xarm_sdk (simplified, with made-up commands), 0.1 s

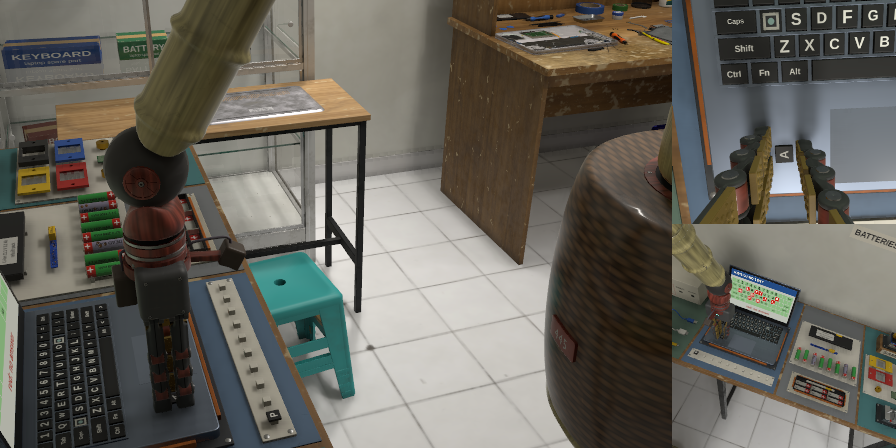R 655 -56 36, 0 0 -100, 15 -99 0, 20. Base. Camera 598 672 628, -16 -87 -47, -98 18 1
arm.set_servo_cartesian([654.8, -56.5, 35.9, 179.9, -0.2, 8.4])
arm.set_gripper_position(129)
base.move(0.0, 0.0, 0.0)

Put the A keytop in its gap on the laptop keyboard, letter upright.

arm.set_servo_cartesian([652.7, -56.5, 34.3, 179.9, -0.2, 8.4])
base.move(0.2, 0.0, 0.0)
